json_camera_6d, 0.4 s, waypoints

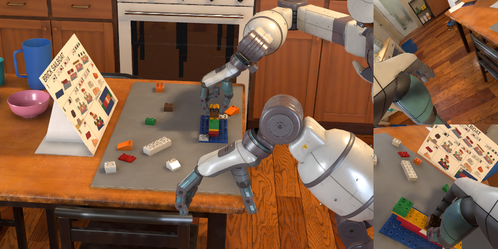R 94 -52 2052, -3 89 46, -100 -5 4, 13, tips 23 35 153, 23 81 155, 9 56 79. L 67 173 1294, -1 89 45, 100 4 -5, 119, tips 21 13 152, 30 -130 154, 6 -130 154. Base. Camera 969, 1 -89 -45
{"right": {"position": [0.094, -0.052, 2.052], "rotation": [-0.055, 0.458, -0.887, -0.998, -0.050, 0.036], "gripper": 0.013, "thumb": [0.023, 0.035, 0.153], "index": [0.023, 0.081, 0.155], "middle": [0.009, 0.056, 0.079]}, "left": {"position": [0.067, 0.173, 1.294], "rotation": [0.059, -0.452, 0.890, 0.998, 0.036, -0.048], "gripper": 0.119, "thumb": [0.021, 0.013, 0.152], "index": [0.030, -0.130, 0.154], "middle": [0.006, -0.130, 0.154]}, "base": [0.000, 0.000, 0.000]}

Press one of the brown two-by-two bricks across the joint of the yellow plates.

{"right": {"position": [0.095, -0.048, 2.054], "rotation": [-0.055, 0.457, -0.888, -0.998, -0.049, 0.037], "gripper": 0.000, "thumb": [0.025, 0.055, 0.147], "index": [0.026, 0.060, 0.149], "middle": [0.009, 0.056, 0.079]}, "left": {"position": [0.067, 0.173, 1.294], "rotation": [0.058, -0.452, 0.890, 0.998, 0.036, -0.047], "gripper": 0.119, "thumb": [0.021, 0.013, 0.152], "index": [0.030, -0.130, 0.154], "middle": [0.006, -0.130, 0.154]}, "base": [0.000, 0.000, 0.000]}
